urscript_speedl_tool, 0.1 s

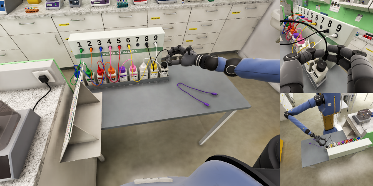R 174 488 723, -76 21 62, 57 -22 79, 5, tips 0 -16 158, 15 11 160, -15 12 160. Base. Camera 1507, 0 77 64, 100 1 0

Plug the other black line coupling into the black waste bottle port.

speedl(in_tool([-0.043, -0.004, 0.062, -0.35, 0.39, 0.16]), a=5)
rq_move(255)
set_thumb([0.000, 0.000, 0.000])
set_index([0.000, 0.000, 0.000])
set_middle([0.000, 0.000, 0.000])
set_base([0.000, 0.000, 0.00])
